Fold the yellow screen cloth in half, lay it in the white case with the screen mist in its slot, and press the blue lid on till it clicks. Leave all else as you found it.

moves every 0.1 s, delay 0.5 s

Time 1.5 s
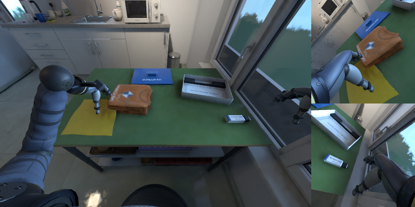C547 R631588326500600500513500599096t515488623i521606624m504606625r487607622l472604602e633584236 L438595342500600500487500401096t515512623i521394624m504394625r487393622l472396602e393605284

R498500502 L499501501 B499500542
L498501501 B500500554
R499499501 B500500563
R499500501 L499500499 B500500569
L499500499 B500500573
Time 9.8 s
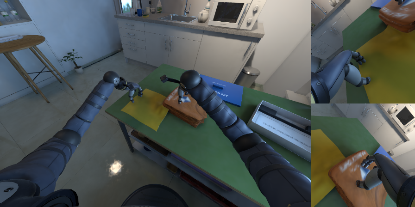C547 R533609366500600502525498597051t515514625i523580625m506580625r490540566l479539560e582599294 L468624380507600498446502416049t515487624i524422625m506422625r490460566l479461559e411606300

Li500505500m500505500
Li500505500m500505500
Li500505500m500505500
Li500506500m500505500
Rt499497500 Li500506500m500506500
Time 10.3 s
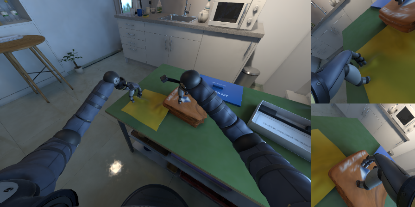C547 R533609366500600502525498597052t515514625i523580625m506580625r490540566l479539560e582599294 L468624380507600498446502416040t515485625i524431625m506429625r490460566l479461559e412606300

Li500506500m500506500
Li500506500m500506500
Li500506500m500506500
Li500506500m500506500
Li500507500m500506500
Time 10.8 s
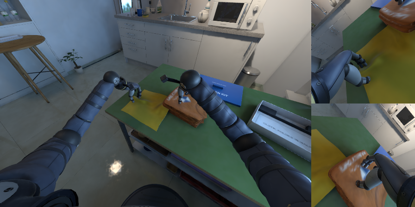C547 R533609366500600502525498597052t515514624i523580625m506580625r490540566l479539560e582599294 L468624380507600498446502416033t515486625i524439626m506436626r490460566l479461559e411606300

Li500507499m500506500
Lm500506500
Lm500507499
Lt500496500i499500500m500502499
Lt501481497i498504498m499506496r500500499l500500499
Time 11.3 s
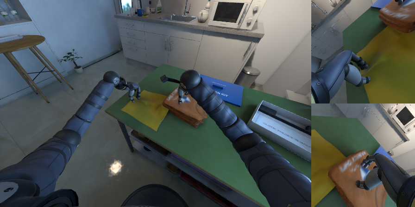C547 R533609366500600502525498597052t515513624i523580625m506580625r490540566l479539560e581599294 L468623381507600498446503416024t515485625i524448626m506444626r490460566l479461559e411606300

Lt502469493i496510496m498511494r500500497l500500497
Rt499497500 Lt503463487i495514493m498515491l501500497
Lm500514493r500500497
Lt503472489m501513493r500500497l501499498
Lt503471489m499514493l501499498
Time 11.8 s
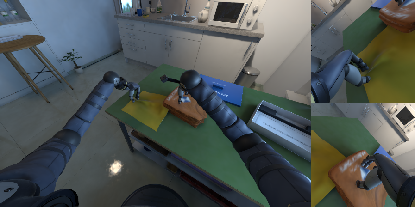C547 R533609366500600502525498597052t515513624i523580625m506580625r490540566l479539560e582599294 L468624380507600498446502416013t515480624i523454624m506450625r490460566l479461559e411606300

Lt502470488i495512493m498514492r500500497l500500498
Lt502470488r500500497l500500498
Lt502469487i495513493l500500498
Lr500499498l500499498
Lr500499498
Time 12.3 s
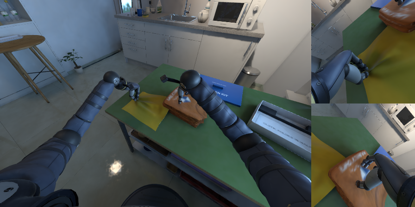C547 R533610366500600502525498597052t515513624i523580625m506580625r490540566l479539560e581599294 L468624380507600498446502416000t517469623i522456623m506455624r490460561l479460555e411606300

Ll500499499
Rt499498500 Lr500499499l500499499
hold
L499500500r499498499
L499498500
L498497501
L496496501
L493497501m498512492
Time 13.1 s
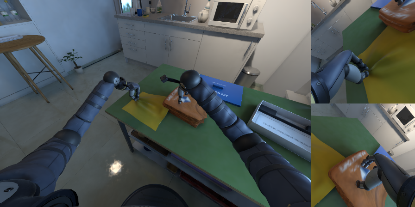C547 R533610366500600502525498597052t515513624i523580625m506580625r490540566l479539560e581599294 L468624380507600498446502416000t517469623i523455624m506455624r490459557l478458551e411606300

Rt499498501 L491499501
L491501501
L490501502
L489500502
Rt499498500 L489500502
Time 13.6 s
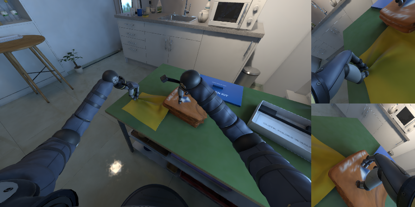C547 R533610366500600502525498597053t515513624i523580625m506580625r490540566l479539560e582599294 L466622380507600498446502416000t518468623i523455624m506458623r490458556l478458551e411606300

L492500502
L495500502
hold
hold
Rt498500500 L493500502
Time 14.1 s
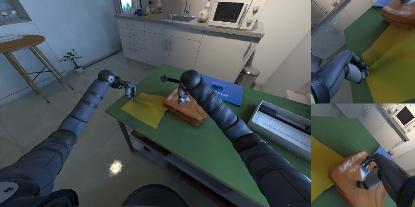C547 R533609366500600502525498597053t515513625i523580625m506580625r490540566l479539560e581599294 L462622381507600498446502416000t518467623i523454624m505459623r490458556l478458551e408605299

L490501503
Rt497500500 L488501503
L488501503
Rt496501499 L488500502
Rt496502499 L488500502
L488501503
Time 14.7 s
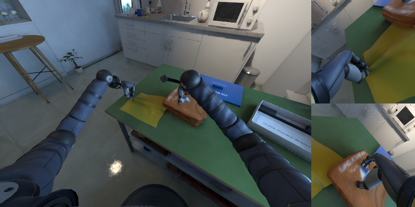C547 R533609366500600502525498597054t516512625i523580625m506580625r490540566l479539560e581599294 L460622381508600498446502416000t518467623i524454624m505459622r490458556l478458551e407605298

Rt496503500 L489501503
Rt497503500
hold
Rt497504500 L497501501
hold
